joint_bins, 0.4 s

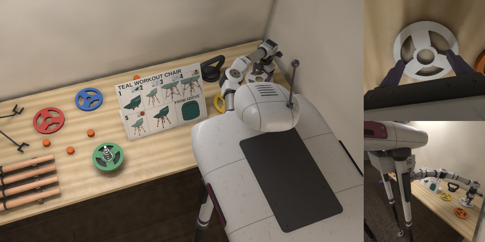R joints 16 86 104 48 84 76 7, 765 -433 764, 2 -1 -100, -95 -33 -1, 92. Torso joints 619. Base. Camera -341 461 2395, 50 -20 -84, -34 -94 2

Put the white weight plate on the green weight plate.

131 120 130 120 130 122 131 213 128 128 128 128
